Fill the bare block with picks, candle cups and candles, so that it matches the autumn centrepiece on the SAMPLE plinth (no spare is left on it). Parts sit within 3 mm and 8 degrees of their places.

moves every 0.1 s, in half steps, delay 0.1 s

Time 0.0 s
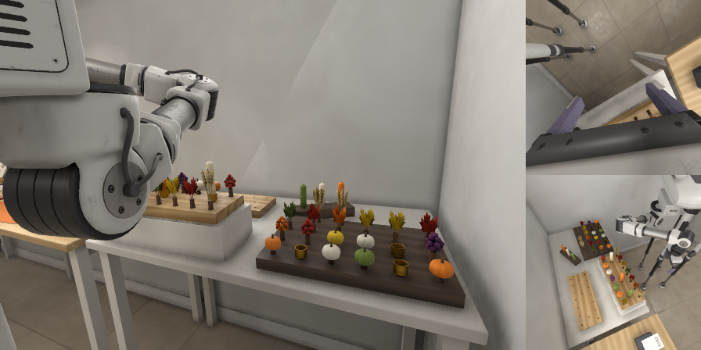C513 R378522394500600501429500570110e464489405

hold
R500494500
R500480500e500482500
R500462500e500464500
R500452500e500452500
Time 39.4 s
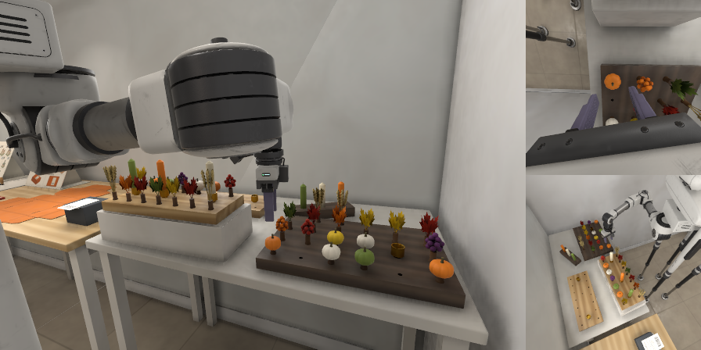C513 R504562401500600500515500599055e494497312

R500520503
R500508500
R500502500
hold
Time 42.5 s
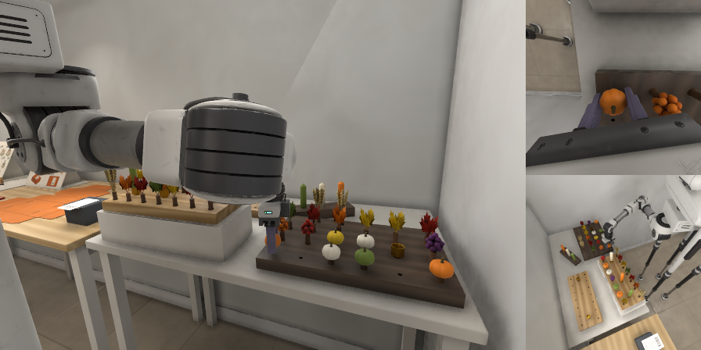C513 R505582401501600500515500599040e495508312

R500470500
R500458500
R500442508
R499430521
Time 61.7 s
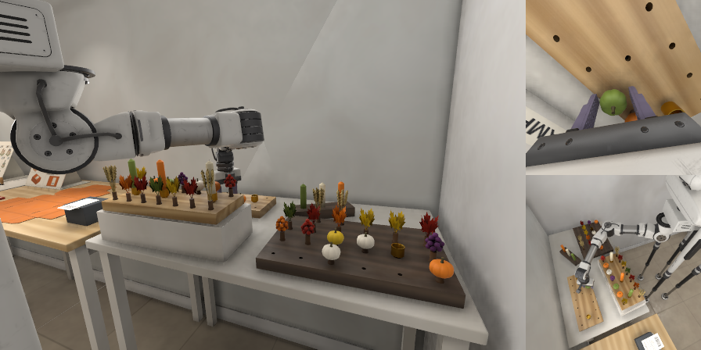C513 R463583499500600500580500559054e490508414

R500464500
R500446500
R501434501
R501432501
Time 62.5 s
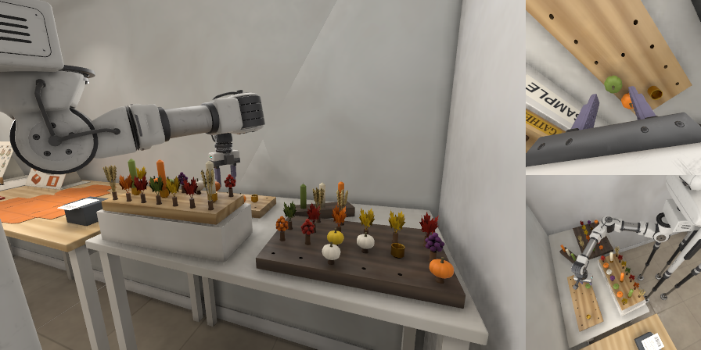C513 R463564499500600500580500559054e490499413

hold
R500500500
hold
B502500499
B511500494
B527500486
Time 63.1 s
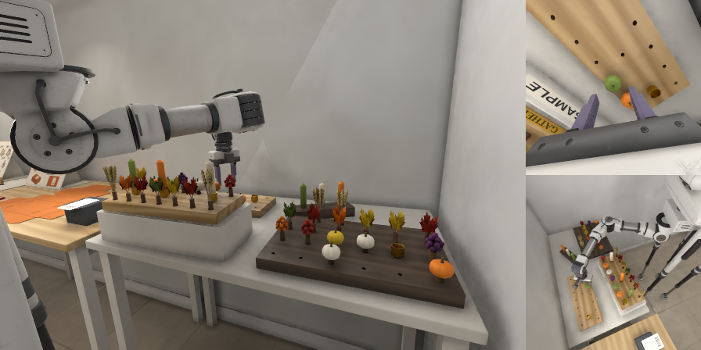C513 R463563499500600500580500559054e490499413

B543500477
B554500471
B558500468
B555500470
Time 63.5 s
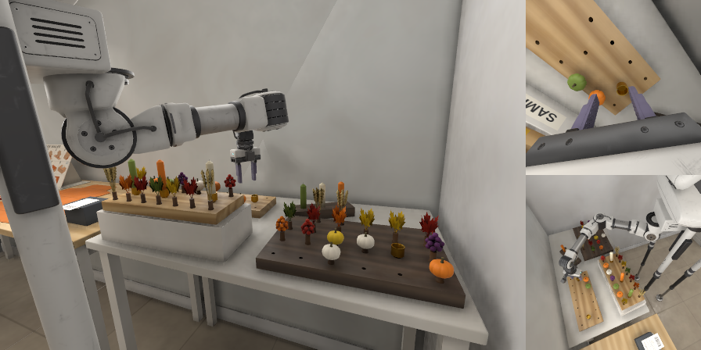C513 R487564507500600500584500554054e505498418

B546500475
B531500483
B514500492
hold
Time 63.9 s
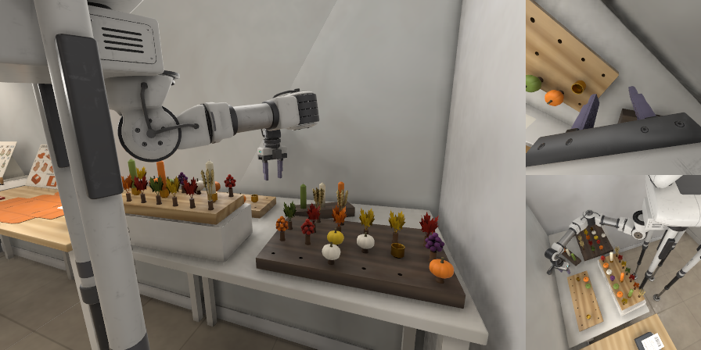C513 R510564513500600500588501548054e525499423

hold
hold
hold
hold
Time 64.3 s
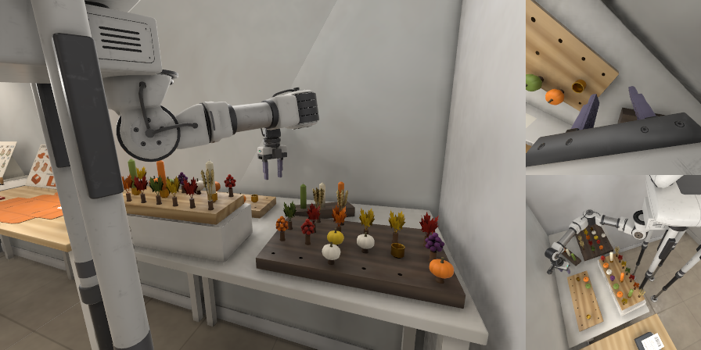C513 R510563512500600500587500548054e525498423

hold
R501486496500502500492
R507472490
R517460472500502500500
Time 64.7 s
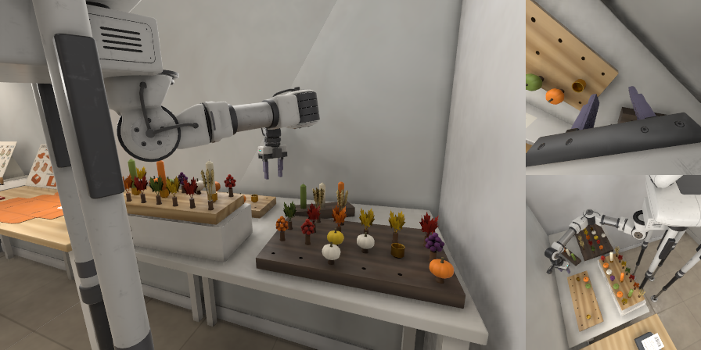C513 R510562512500600500588500548054e525498423

R528456452500502500500
R543460427
R551470413500502500500
R556482403500504500500
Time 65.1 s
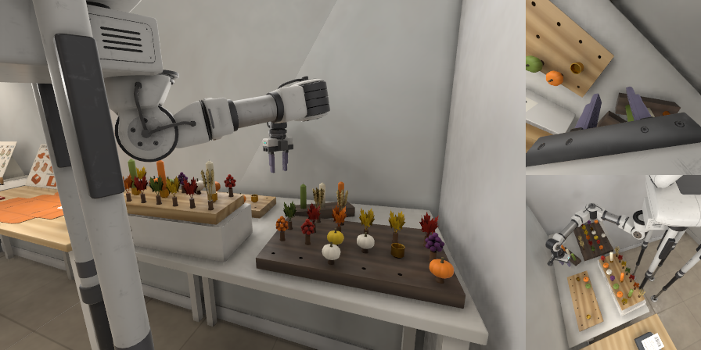C513 R516554501500600500588500547046e529493413

R556488403
R556492403
R556496403499502501500
R554498402500504500500
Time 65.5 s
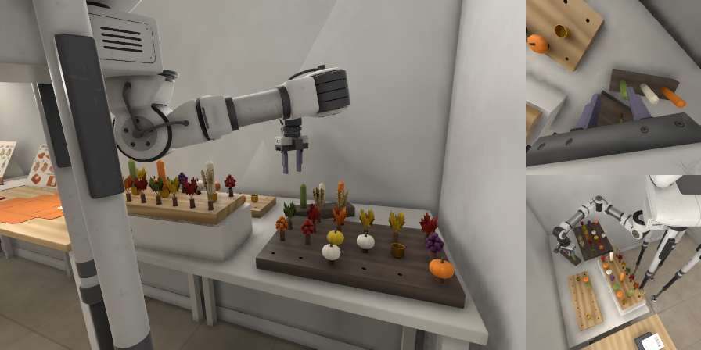C513 R528552481500600500589500545046e535491393

R556498400
R557498402500502500500
R556498403499502501500
R556498403499504501500
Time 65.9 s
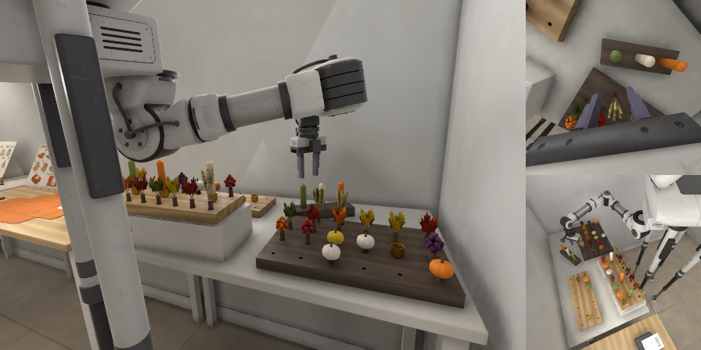C513 R539552461500600501590499543046e535490372

R557498402
R557500402
R554500402500502500500
R554500402500504500500
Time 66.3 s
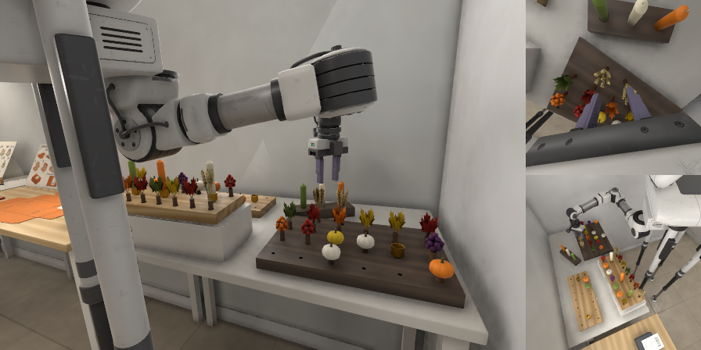C513 R550551441500600500591500542046e532490354

R557498402e472510428
R557498402499502499500
R556500403499502499500
R554502402500504500500
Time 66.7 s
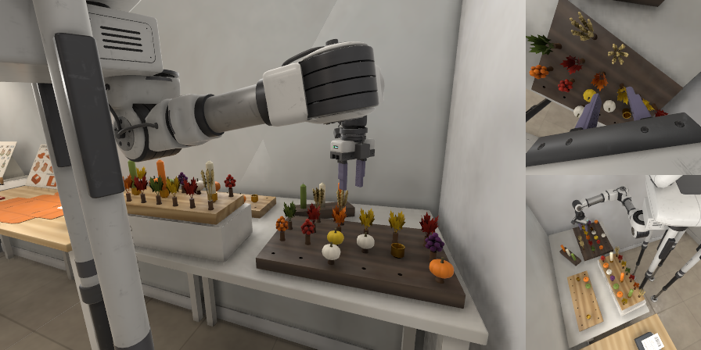C513 R561551421500600500592500540046e526492339

R557504402
R557510402500502500500
R553516406499502499500
R543526422499504499500
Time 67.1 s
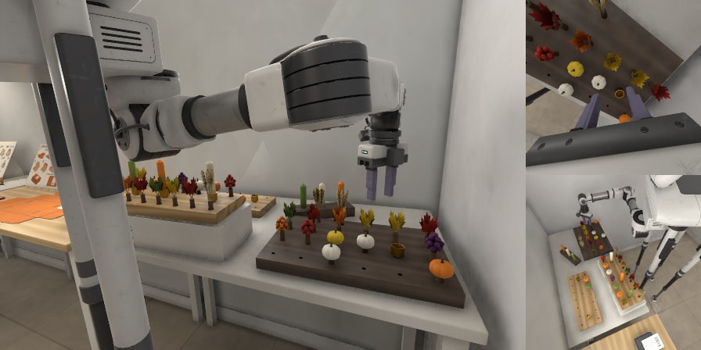C513 R571552404500600501592500539046e520493329

R532536445
R517538472
R507534490
R500522500
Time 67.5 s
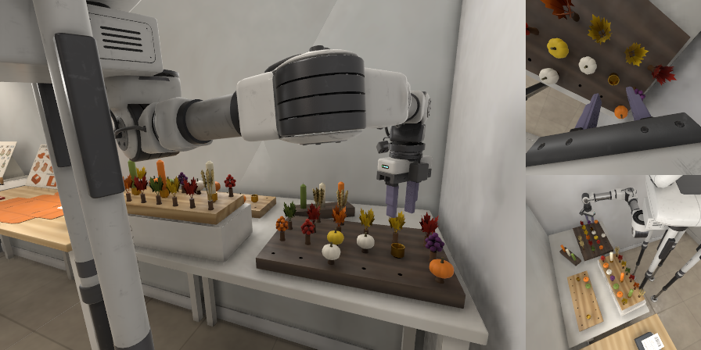C513 R578559391500600500593500537046e517497324

R499512501
hold
R500502500
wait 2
R500518500
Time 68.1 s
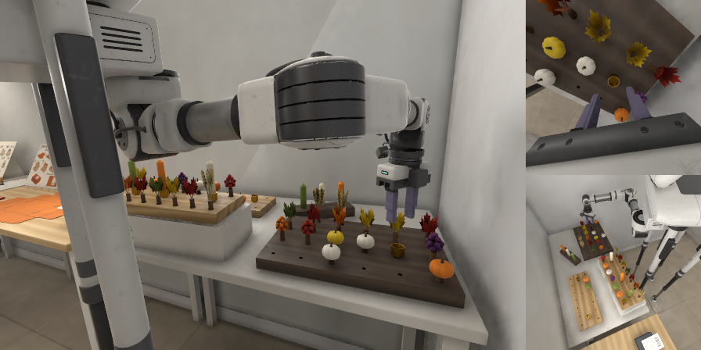C513 R578561391500600500593500537046e517498324

R500536500
R500560500
R501570501
R499572501
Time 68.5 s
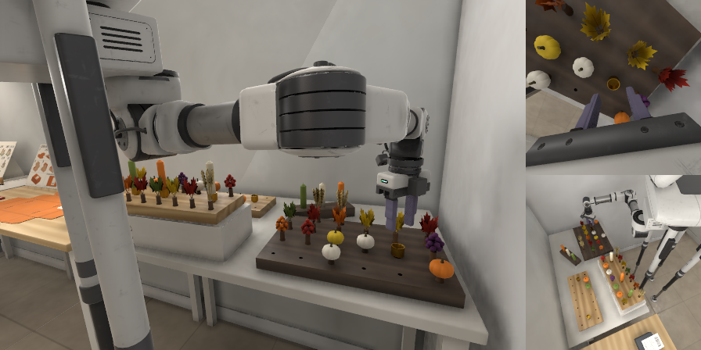C513 R578568391500600500593500537046e518501324

R499562501
R500548500
R500532500
R500516500
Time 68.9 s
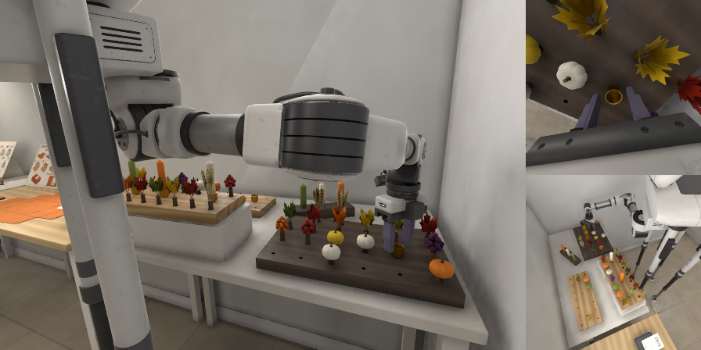C513 R578581391500600500593500537046e518508325

hold
hold
R500498500500500500476
hold
hold
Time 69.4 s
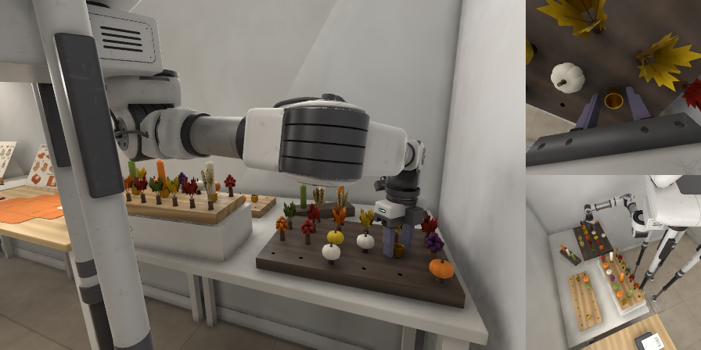C513 R578583391500600500593500537046e518509325

hold
hold
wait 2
R500496500
R500488500
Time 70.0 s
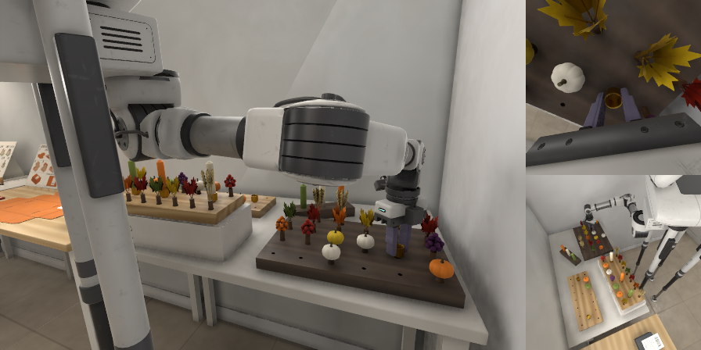C513 R578582391500600500593500537027e518508325

R500482500
R500478500
R501476499
R501472499
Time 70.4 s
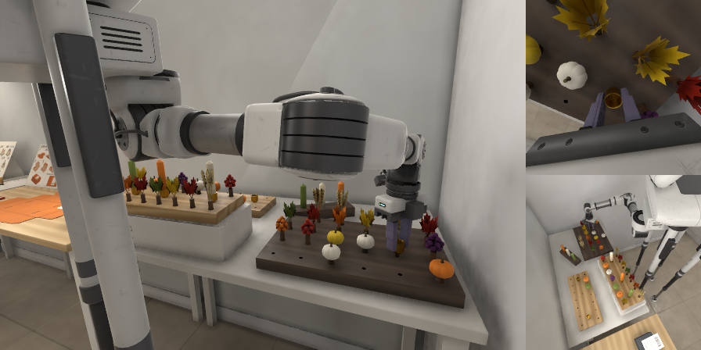C513 R578579391501600500593499537027e518507325

R500462500
R500448500e499478499
R497428503e496474496
R489416511e499462501
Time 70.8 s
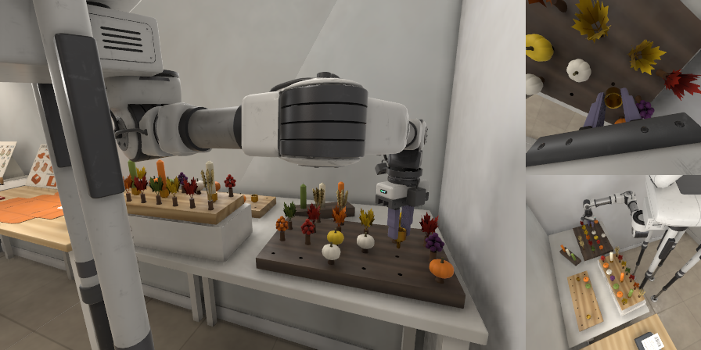C513 R578570391501600500593499537027e518503324

R472412531
R451422553
R434442570
R426464579
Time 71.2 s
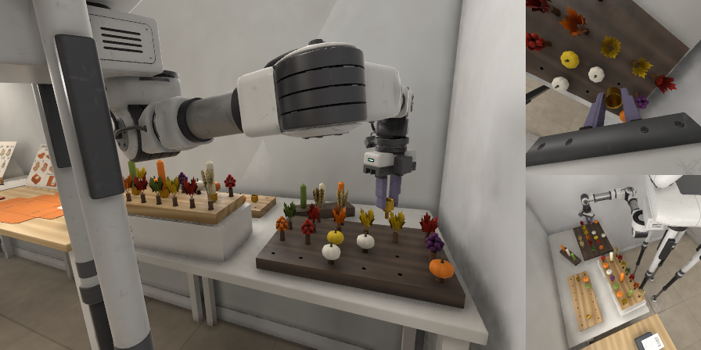C513 R571554399501600500593499537027e518495325

R420484584
R419494586
R417500587
R417504587
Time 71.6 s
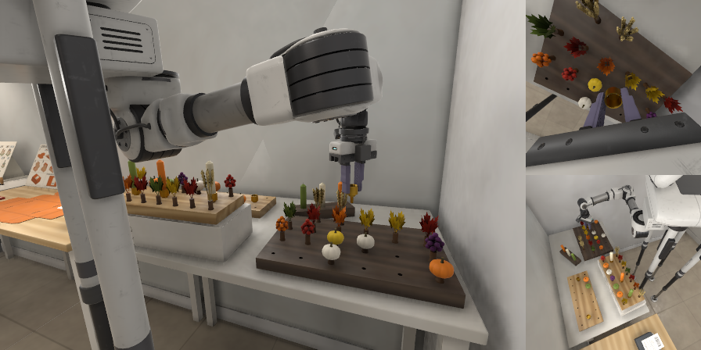C513 R555551416501600500593499537027e521491331

R417506587
R419508586
R419508586
R419508586
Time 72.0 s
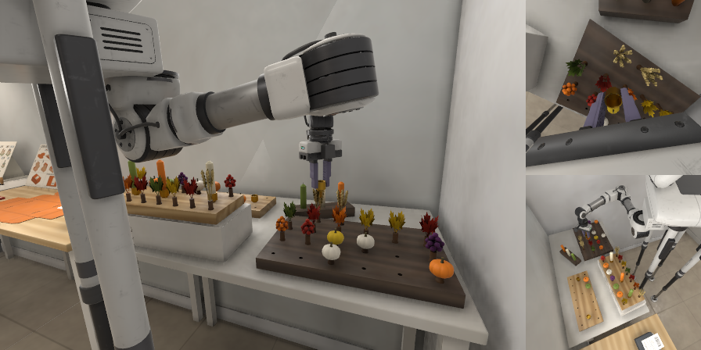C513 R539552433501600500593500537027e527489342

R419508586
R419508586
R419508586
R419506586e518506602
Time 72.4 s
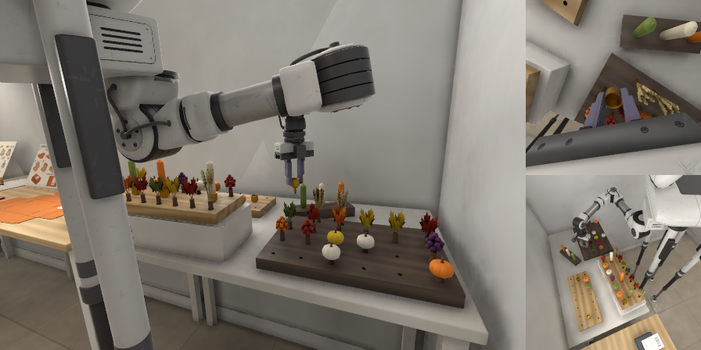C513 R522554451501600500593499537027e533488359

R419506586
R419508586
R419508586
R419508586
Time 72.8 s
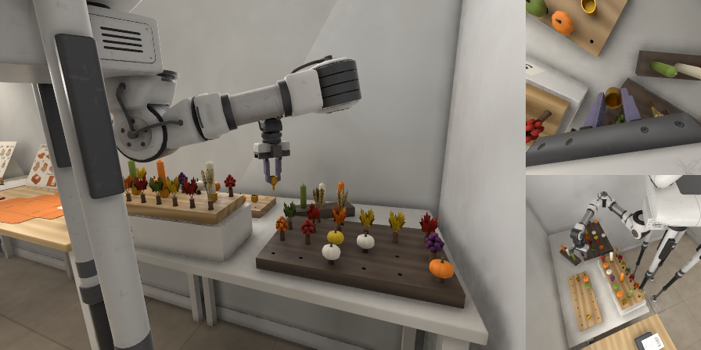C513 R506556468501600500593499537027e535489380

R419508586
R419508586499500501500
R419508586
R417510584
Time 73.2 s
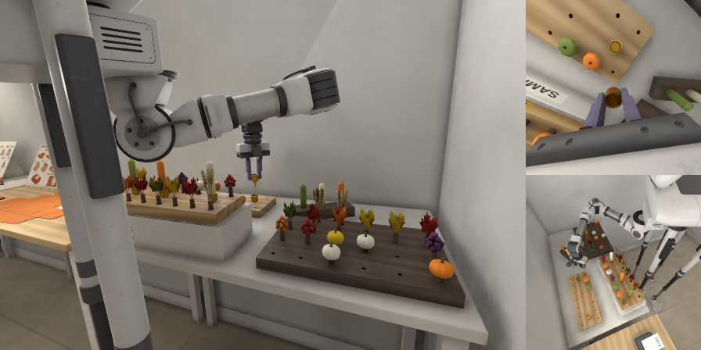C513 R490557486500600499593500537027e532489403

R417514584
R420518584
R422524583
R426534579
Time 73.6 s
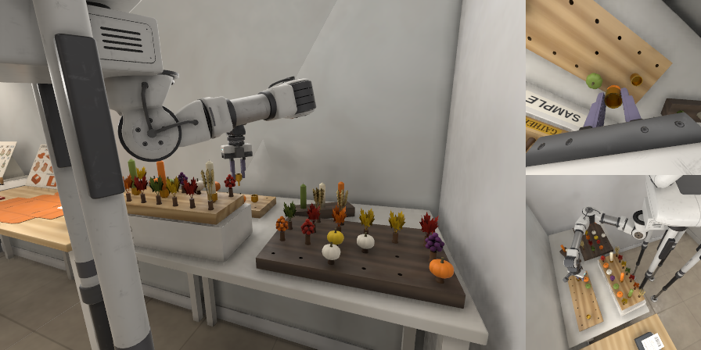C513 R473560503500600499593500537027e523491425

R441546563
R459554544
R479550521
R493538507
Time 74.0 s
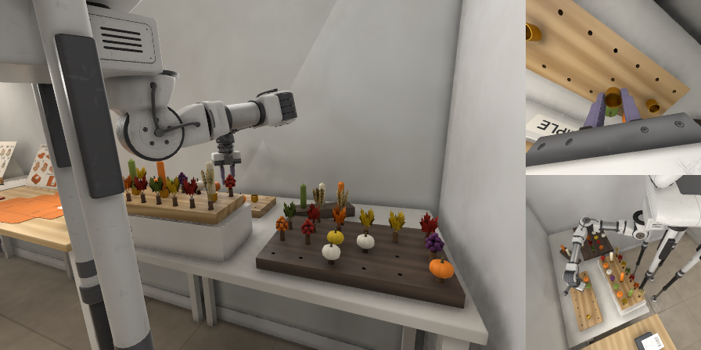C513 R462569515500600500593500537027e513497440

R500524500
R501514499
hold
R500502500
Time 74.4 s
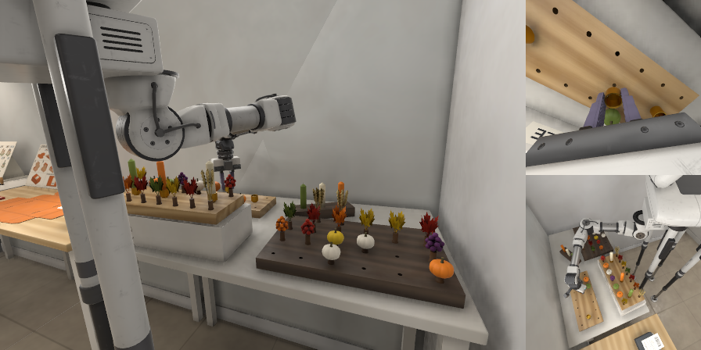C513 R462574515500600500593500537027e512500441

hold
R500500500
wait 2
R500502500
R501506501
R503510500
R503512500
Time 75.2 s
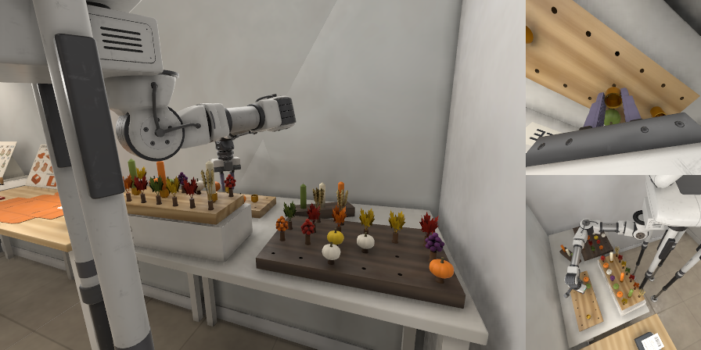C513 R462575515500600500593500537027e512501441

R501512499
R500512500
R500512500
R500512500
